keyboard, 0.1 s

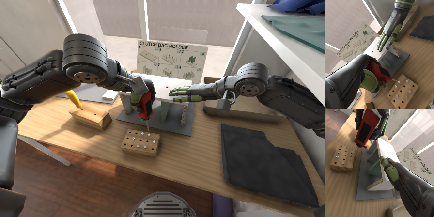R 110 354 322, -9 99 7, -77 -12 63, 29, tips 55 104 75, 27 143 97, 4 153 102, -18 145 98, -40 120 88. L -62 294 284, 1 100 0, -56 0 -83, 36, tips 15 -21 124, 21 -72 125, 4 -72 125, -13 -67 122, -27 -68 109. Base. Head 0 47. Camera 525, 0 73 68, 100 0 0

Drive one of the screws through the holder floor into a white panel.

L> d1 f3 s4 x15
